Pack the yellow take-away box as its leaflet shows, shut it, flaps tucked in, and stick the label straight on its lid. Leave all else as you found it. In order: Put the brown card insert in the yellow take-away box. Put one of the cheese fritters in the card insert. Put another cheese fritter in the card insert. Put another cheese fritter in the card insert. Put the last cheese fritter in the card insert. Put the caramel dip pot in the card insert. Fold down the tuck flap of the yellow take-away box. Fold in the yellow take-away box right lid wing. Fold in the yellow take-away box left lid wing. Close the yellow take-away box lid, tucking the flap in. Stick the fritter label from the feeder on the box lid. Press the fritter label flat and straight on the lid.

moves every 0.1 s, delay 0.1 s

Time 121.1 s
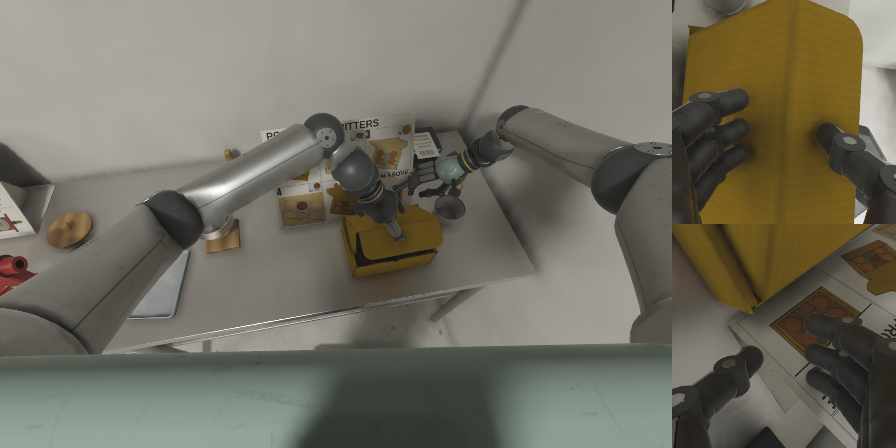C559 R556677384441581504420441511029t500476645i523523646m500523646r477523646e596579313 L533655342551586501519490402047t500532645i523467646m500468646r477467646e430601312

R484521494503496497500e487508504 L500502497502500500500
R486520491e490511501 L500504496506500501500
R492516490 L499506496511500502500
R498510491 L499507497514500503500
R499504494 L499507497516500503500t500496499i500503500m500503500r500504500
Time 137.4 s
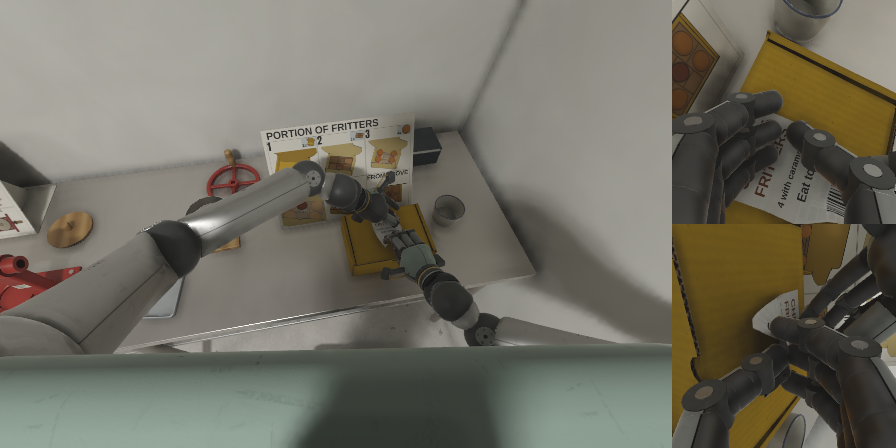C559 R535673341471549582491413549000t500495644i523500644m500508647r477503644e619609252 L536674361564574519546483413003t500511645i523490646m500491646r477490647e427611305

L499508498
hold
L499507496r500496502
Lr500495503
hold
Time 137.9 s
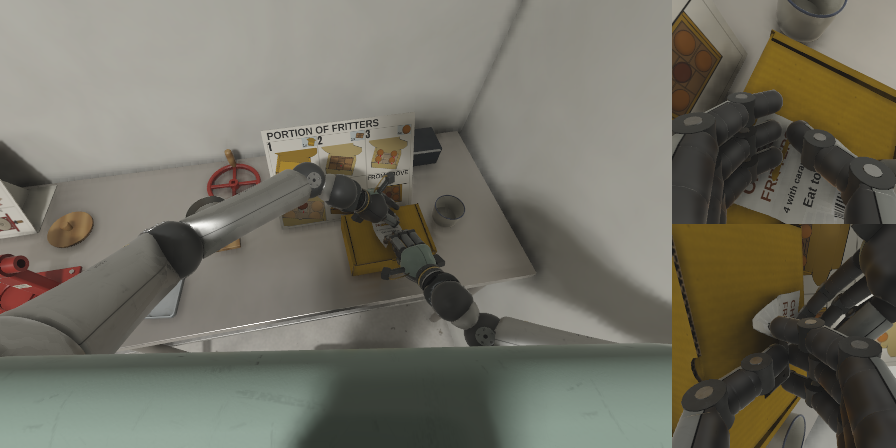C559 R535673341471549582491413549000t500495644i523500644m500508647r477503644e619609252 L536675362564574520546484413003t500511645i523490646m500491646r477493644e428611305

Rt500505498m500490496 Lr500494504
R500499499t500502499m500497499
R500499498t500499500m500501500 Lr500493505
R500500497i500501500r500501500 Lr500492505
R500500497t500499500i500502500m500501500r500502500 Lr500491505
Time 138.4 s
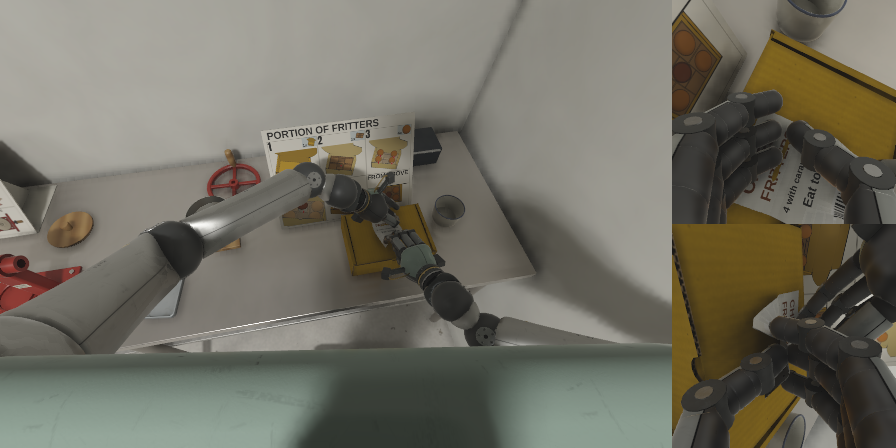C559 R535673341471549582491413549000t500494645i523500644m500509648r477503644e620608252 L536675362564574520546484413003t500511645i523490646m500491646r477493645e428611305

R500499496t500499500m500501500 Lr500490505
R500499496t500497499i500504500m500503499r500504500
R500499495t500493499i500509501m500506499r500508501 Lr500489505
R500499495t500488499i500513502m500508500r500512502 Lr500488506
R501499494t500487498i500514502m500508500r500513502
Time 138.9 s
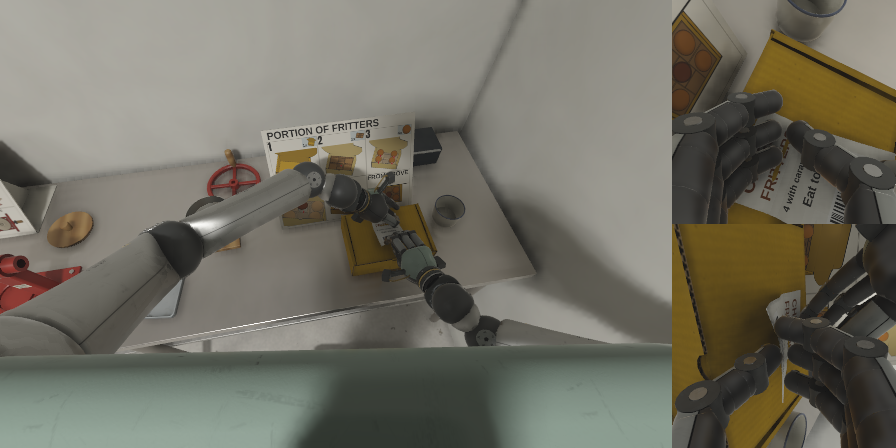C559 R535674340471549582491413549005t500488646i523504644m500511647r477507645e620608251 L536675362564574520546484413003t500511645i523490646m500491646r477493645e428611305

R501498493t500489498r500508501 Lr500487506
R500498492 Lr500485506
R500499490 Lr500483506
R502499482t500500499 Lr500481507
R504500473t500502499i500501500e507493492 L498506499500500500500r500479507
